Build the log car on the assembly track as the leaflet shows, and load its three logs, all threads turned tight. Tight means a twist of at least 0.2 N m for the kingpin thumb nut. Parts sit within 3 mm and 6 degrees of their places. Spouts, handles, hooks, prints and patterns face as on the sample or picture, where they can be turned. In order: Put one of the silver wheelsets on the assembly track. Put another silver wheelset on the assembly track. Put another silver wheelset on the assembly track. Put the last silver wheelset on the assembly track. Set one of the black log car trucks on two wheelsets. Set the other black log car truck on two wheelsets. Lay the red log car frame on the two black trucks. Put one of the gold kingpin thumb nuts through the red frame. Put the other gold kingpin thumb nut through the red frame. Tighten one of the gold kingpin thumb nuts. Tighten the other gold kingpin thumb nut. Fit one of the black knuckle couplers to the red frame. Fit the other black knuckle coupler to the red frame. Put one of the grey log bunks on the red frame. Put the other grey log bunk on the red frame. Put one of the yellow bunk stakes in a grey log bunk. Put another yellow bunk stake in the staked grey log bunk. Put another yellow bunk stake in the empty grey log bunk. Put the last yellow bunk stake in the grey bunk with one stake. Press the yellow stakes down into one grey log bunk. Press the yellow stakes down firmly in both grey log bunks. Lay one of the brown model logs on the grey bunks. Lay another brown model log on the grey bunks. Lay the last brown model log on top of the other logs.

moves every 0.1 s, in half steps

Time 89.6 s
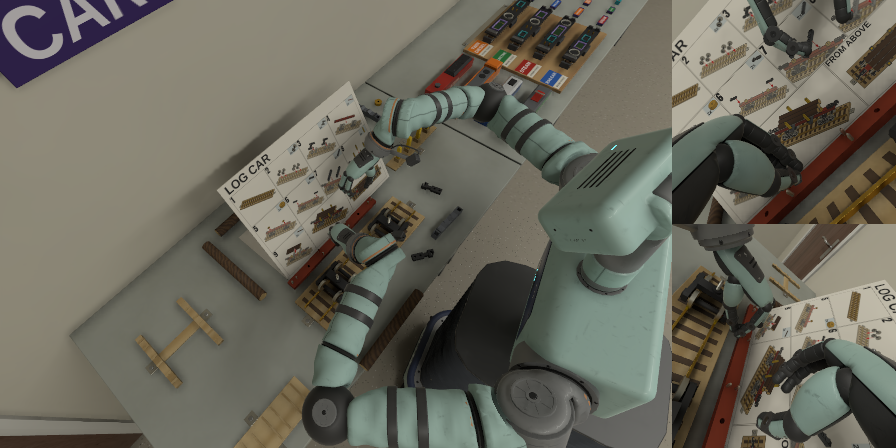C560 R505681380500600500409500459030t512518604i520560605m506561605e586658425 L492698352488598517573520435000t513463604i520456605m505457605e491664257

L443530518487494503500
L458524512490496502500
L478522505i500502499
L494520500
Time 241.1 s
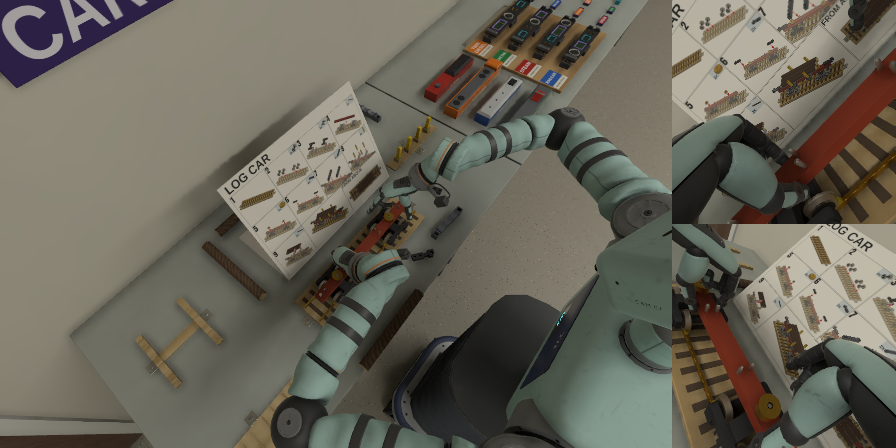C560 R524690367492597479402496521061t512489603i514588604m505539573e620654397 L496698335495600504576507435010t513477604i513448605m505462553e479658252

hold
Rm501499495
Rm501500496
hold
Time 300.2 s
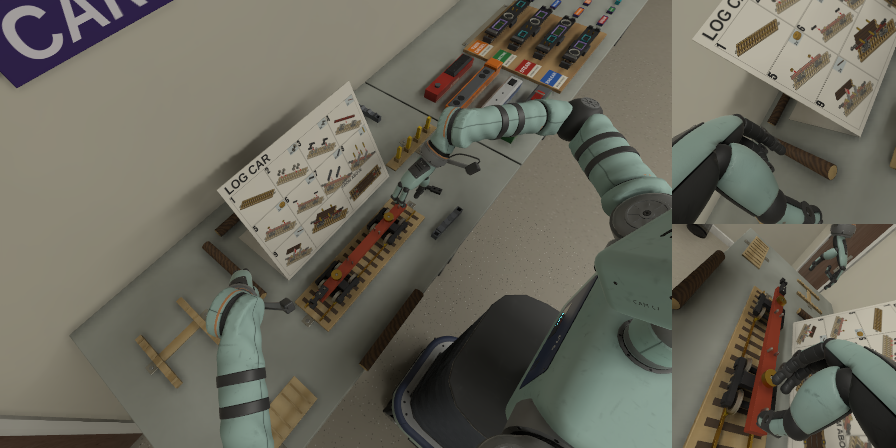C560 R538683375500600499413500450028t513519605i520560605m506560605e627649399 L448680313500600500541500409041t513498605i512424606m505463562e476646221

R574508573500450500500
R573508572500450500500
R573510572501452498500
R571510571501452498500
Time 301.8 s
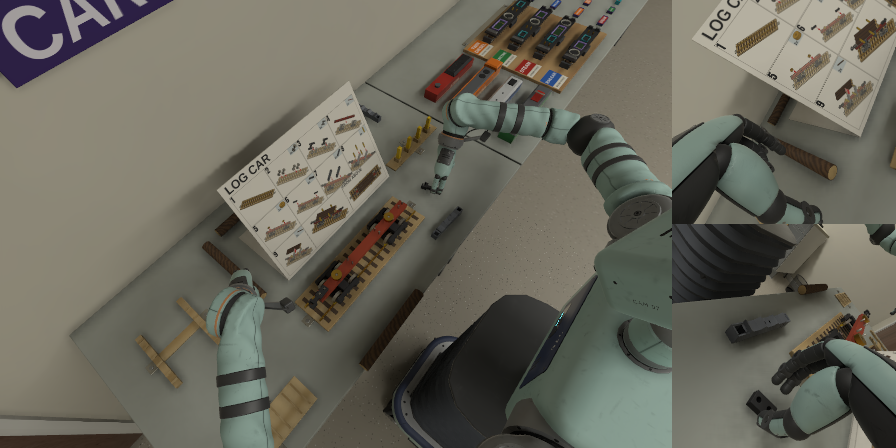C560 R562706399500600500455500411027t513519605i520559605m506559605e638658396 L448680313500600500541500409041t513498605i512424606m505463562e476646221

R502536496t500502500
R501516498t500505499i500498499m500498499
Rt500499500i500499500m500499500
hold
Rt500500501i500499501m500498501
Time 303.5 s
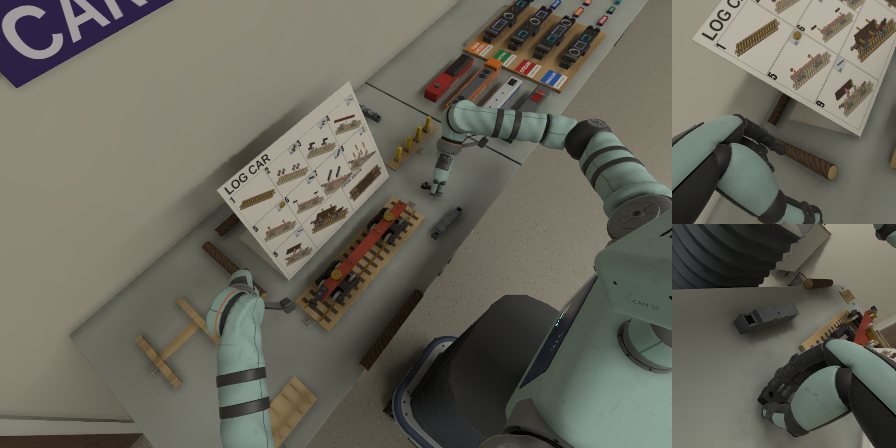C560 R562711399500600500455500411011t513527604i520550605m505551605e638661395 L448680313500600500541500409041t513498605i512424606m505463562e476646221

Ri498492497
hold
Lt500499500
Lt514494501i501493499m500500505
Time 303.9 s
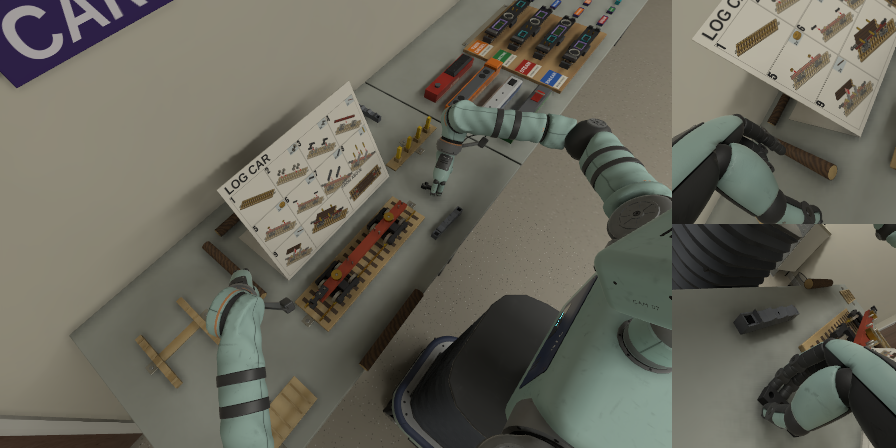C560 R562711399500600500455500411011t513527604i520550605m506550605e638661395 L448680313500600500541500409041t513497605i512424606m505463562e476646221

Lt537472495i504476493m499491527
Lt546451481i506466485m498455543
Lt532436466i507469482m498418525
Lt502439461i506480486m500417496
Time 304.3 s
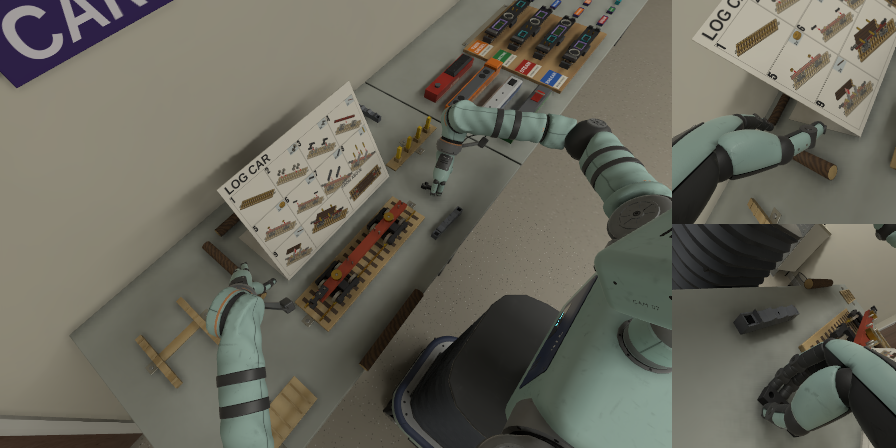C560 R562711399500600500455500411011t513527604i520550605m506550605e638661395 L448680313500600500541500409034t564444582i519389591m503405606e476646221

hold
Lt485479486i502494494m501489492
Lt492495498i498505505m500506504
Lt496510507i493530519m499538517
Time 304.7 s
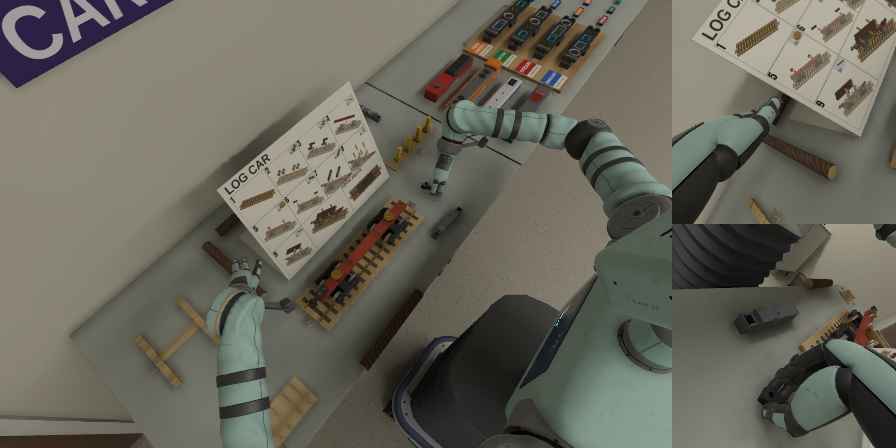C560 R562711399500600500455500411011t513527604i520550605m506550605e638661395 L448680313500600500541500409019t549415564i520385588m504381594e476646221

Lt491524512i492558523m500573500
Lt482535508i496564514m502576469
Lt474537498i500549502m502549461
Lt479527496
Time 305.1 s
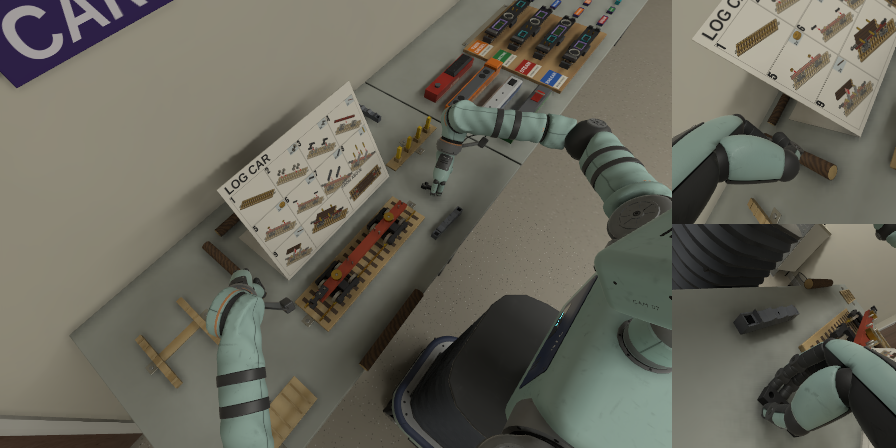C560 R562711399500600500455500411011t513527604i520550605m506550605e638661395 L448680313500600500541500409000t528451572i514452607m505462571e476646221

Lt487514495i500510498
Lt494504496i500505499m500501495
R501496498 L505498498500502500500t498503499i500503499m500500495
R501486498 L520500501502518501500t499501499i500503499
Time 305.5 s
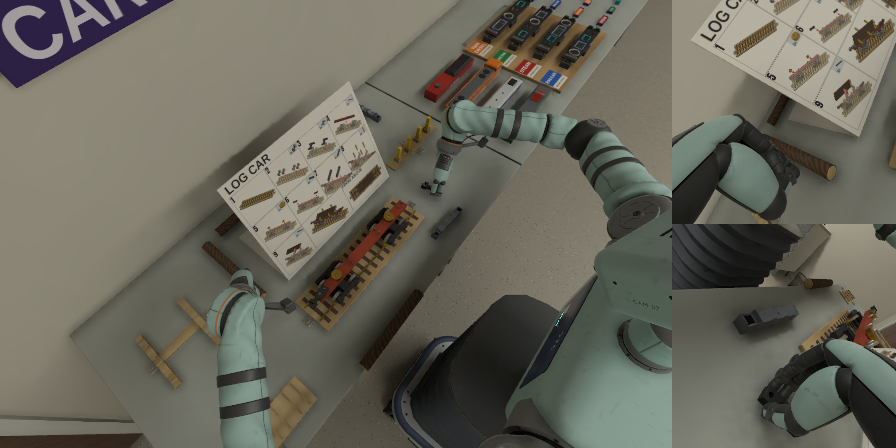C560 R562711399500600500455500411011t513527604i520550605m506550605e638661395 L449680313500600500539500408000t519461569i514459605m505463563e476646221

R498474495500506500500 L537502503506534501500t499501499
R491468491500522500500 L557504507509552500500t499501499
R483466484500538500500 L572506509511568501500t499501499
R474462477500554500500 L579508510512574499500
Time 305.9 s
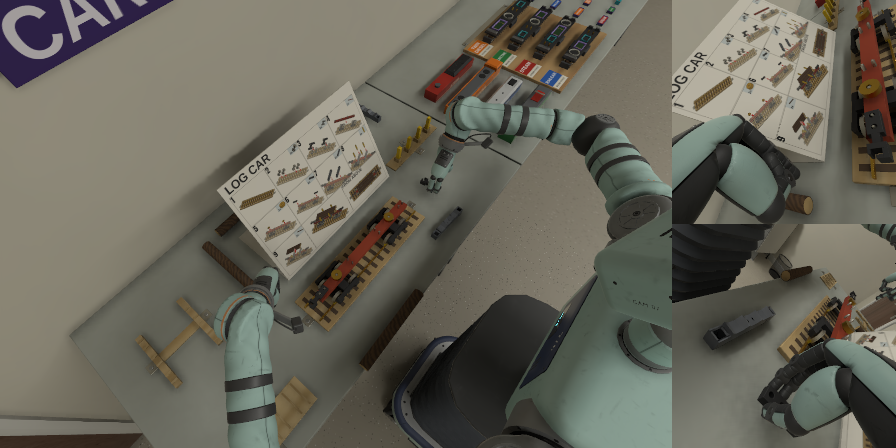C560 R559704396501600501437501423011t513527604i520550605m506550605e640658396 L462682315500600507496507400000t518462568i514460605m505463562e476650219

R467456473500566500500 L580510511513576498500
R465452472499572502500 L578510511511576497500
R465454472499574502500 L571508510510570494500
R464456470499574502500 L559504508507556495500
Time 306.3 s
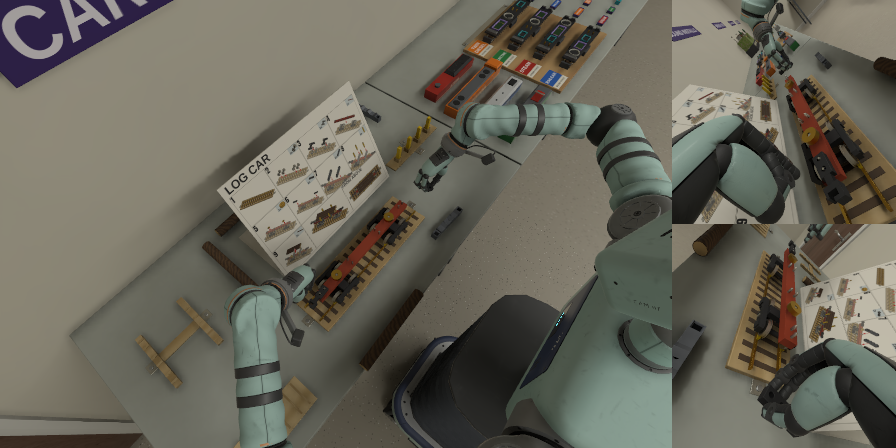C560 R551695391501600500406501467011t513527604i520550605m506550605e645651396 L478684318508599513446515417000t518463567i514460605m505463562e477657225

R460460468499572502500 L540504505506540497500
R458466464499572502500 L521502502504522497500
R456472463500574500500e443504509
R453476464500574500500
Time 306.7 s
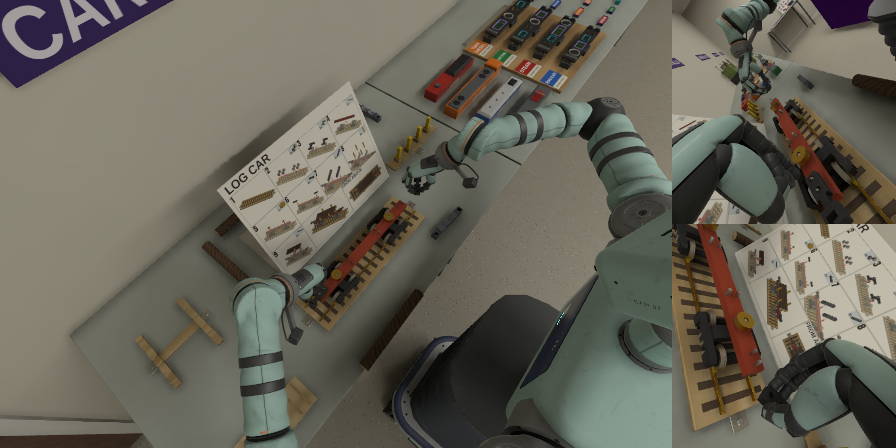C560 R541689383501600500402501522011t513527604i520550605m506550605e637648398 L482685319511598513435517426000t518463567i514460605m505463562e477659229

R452482463501572503500
R457486466501566503500
R463488471499554502500
R478498482500534500500
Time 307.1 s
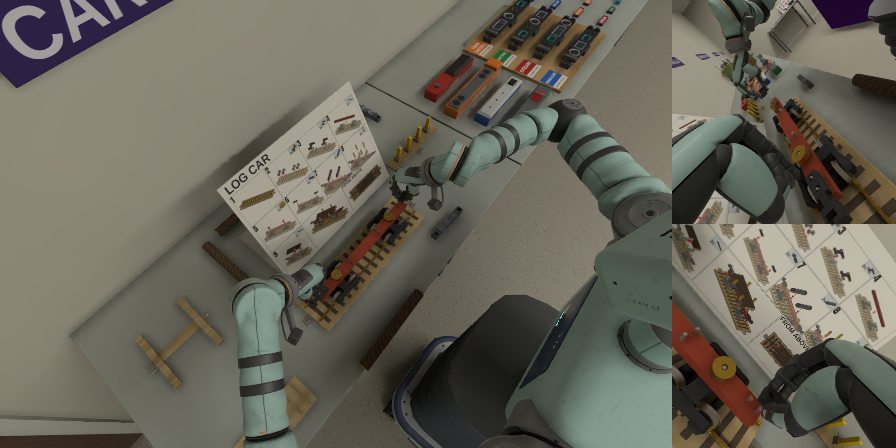C560 R532687377500600500421500561011t513527604i520550605m506550605e618649398 L482685319511598513435517426000t518463567i514460605m505463562e477659229

R492508489500516500500 L504496497
R500506496500506500500
hold
hold
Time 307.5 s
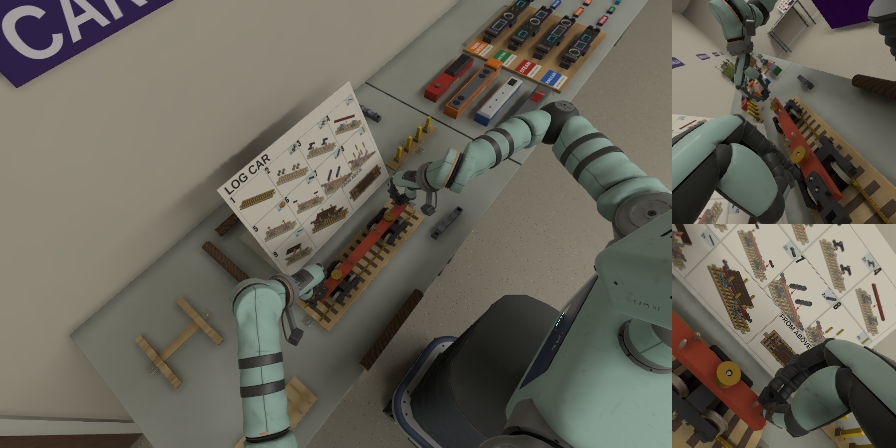C560 R532688376501600500424500565011t513527604i520550605m506550605e615649398 L482685319511598513435517426000t518463567i514460605m505463562e477659228

hold
R503500499504500502500 L502508501
R505504498507502504500t501516495m499491496 L504520502499498502500
R505510498 L504522500
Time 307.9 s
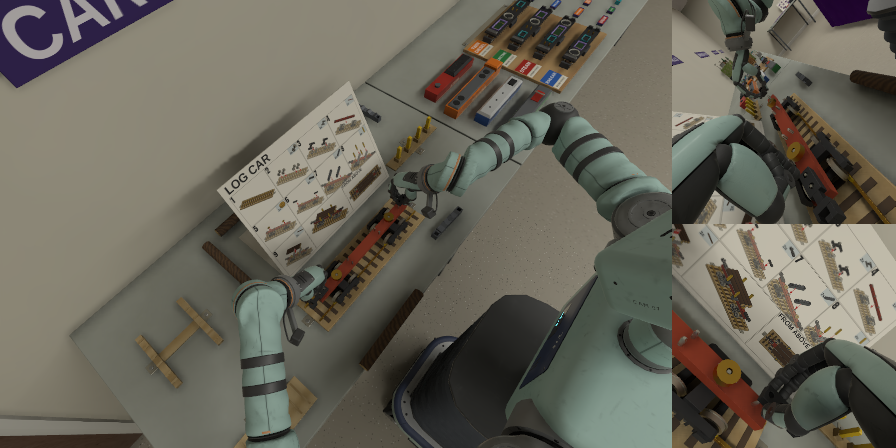C560 R532689376499600503424497566011t513527604i520550605m505550605e615650398 L482688319511599513436517425000t518463567i514460605m505463562e478661228

R503514499 L504516500
R501516498 L503510499
R502514496 L501508498
R503506499
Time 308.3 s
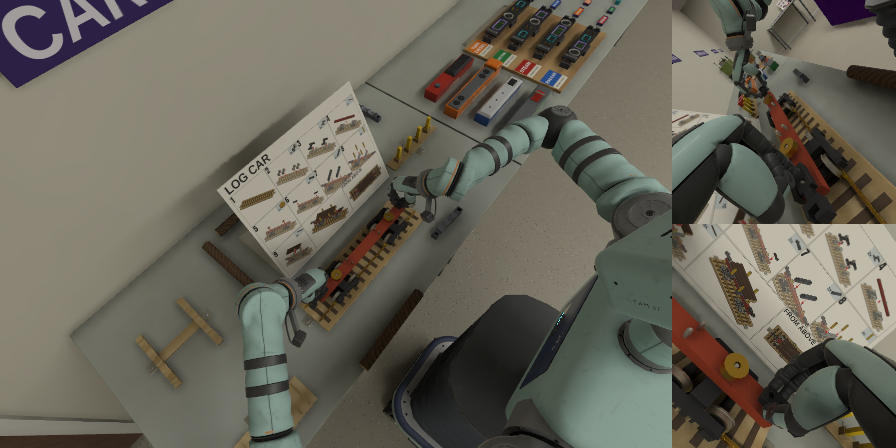C560 R532693376499600503425497566011t512527604i520550605m505550605e615652397 L482691319511599513436517425000t518463567i514460605m505463562e478662228

R503502499 L503498499
hold
hold
hold
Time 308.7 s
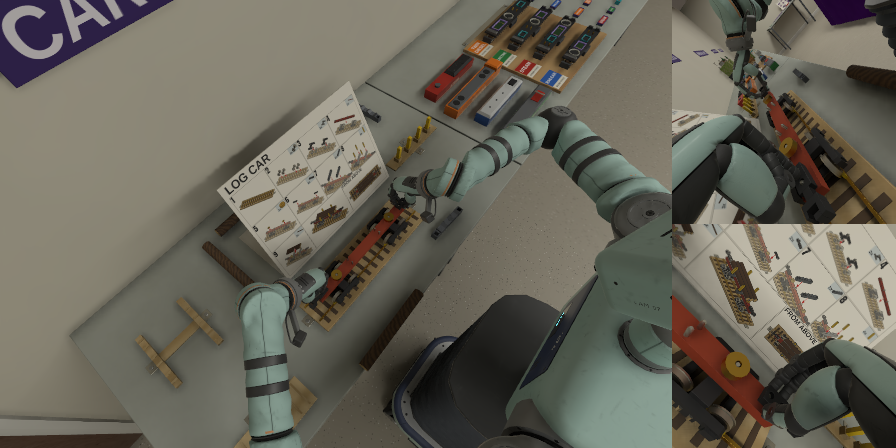C560 R532693376499600503425497566011t512527604i520550605m505550605e615652397 L483691319511599513436517425000t518463567i514460605m505463562e478663228

hold
Rt502524490i498489495m499488494 L503500499500502500500
R503500499t503527488i498487495m499487493 L503502499
R503504499t503528488i498486495m499486493 L504504500
R503504499 L504506502
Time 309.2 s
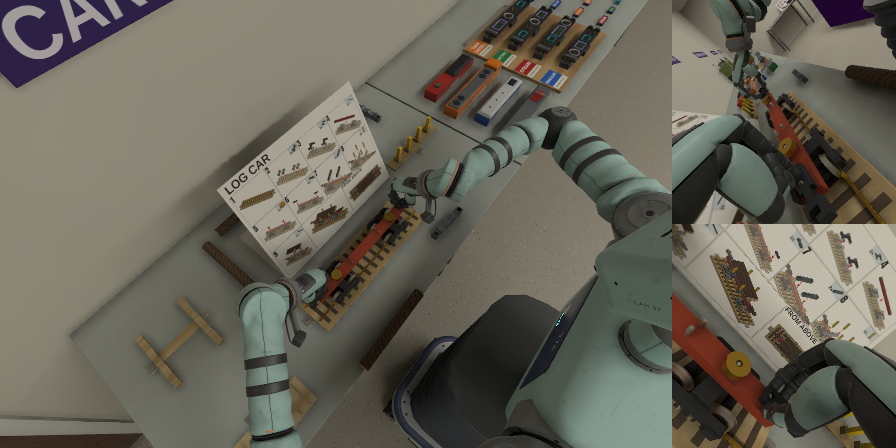C560 R532693376499600503425497566010t512527604i520550605m504550605e615653397 L483692319511599513435517426000t518463567i515461604m505463562e479663229

R503506499 L504508502
R503506499 L504510502
R501506498 L504510502
L504512500
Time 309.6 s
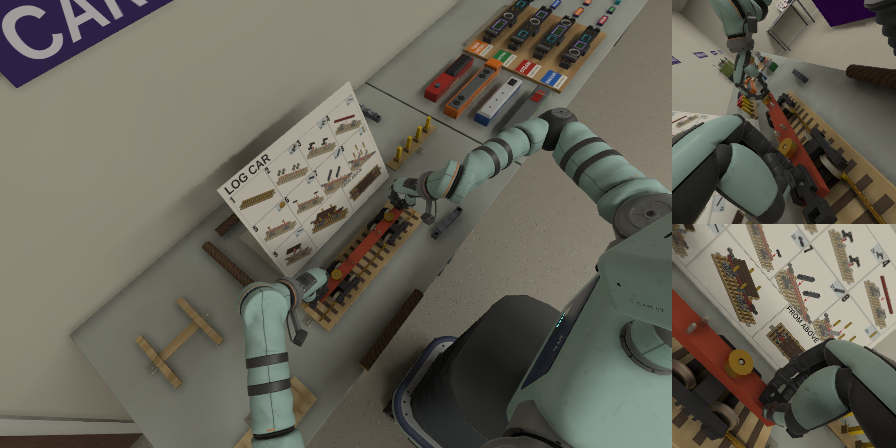C560 R532694376499600503425497566010t512528604i520550605m503550605e615654397 L483692320511599513435517426000t518463567i515462604m505463562e479663229

R502506501
Li499495502
R503502499 L500504496
R502498501 L498496495
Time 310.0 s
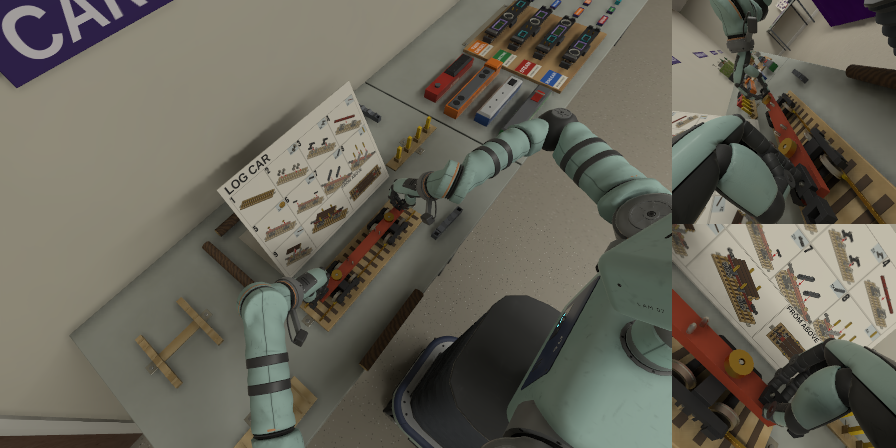C560 R532694376499600503425497566010t512528604i520550605m503550605e616654397 L483692320511599513435517426000t518463567i515462604m505463562e479663229

L500496496i499495501
R503498499
Li500498500
hold
Li500499500
Li500499500
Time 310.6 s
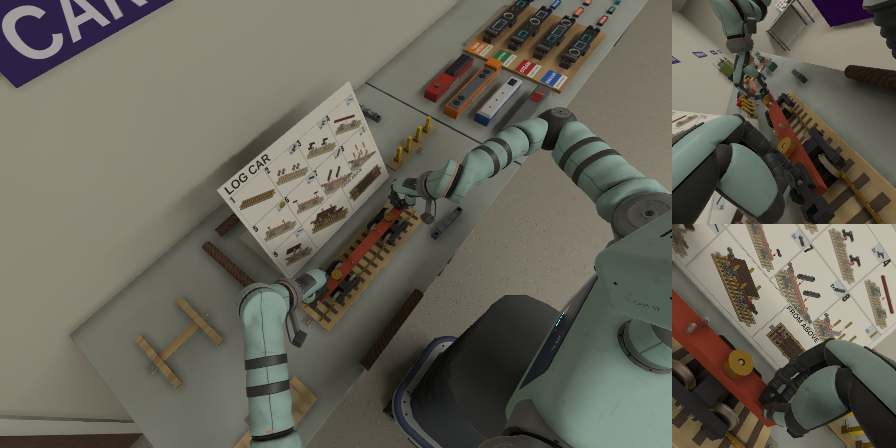C560 R532694376499600503425497566010t512527604i520550605m503550605e616653397 L483692319511599513435517426000t518463567i515460604m505463562e479663228

Rt501514495i498492497m501493497 L501486498i500499500
Rt501500500i500499500m500499500 L500470500i500499500
Rt500499500i500501500m500501500 L502452501500494500500i500499500
R503498499t500499500i500502500m499502500 L504436500496484503500i500499500
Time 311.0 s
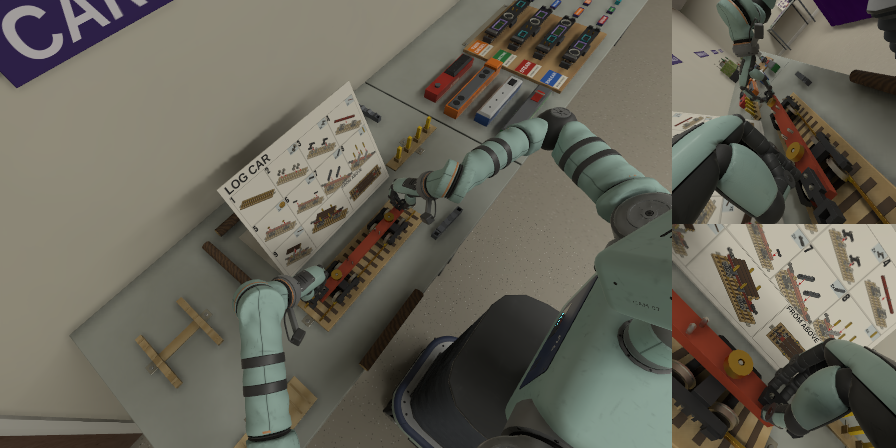C560 R532694376499600503425497566013t512525605i520551606m504551606e616653397 L483686319511599513437517424000t518463567i515462604m505463562e478660228

Rt500499500i500502500m499502500 L505422498491470504500i500499500
Rt500498500i500503500m499503500 L504408500488456505500i500499500
R501486498t500494500i500506500m501506500 L504402500487450507500i500499500
R501468498t500495500 L504404502487450507500
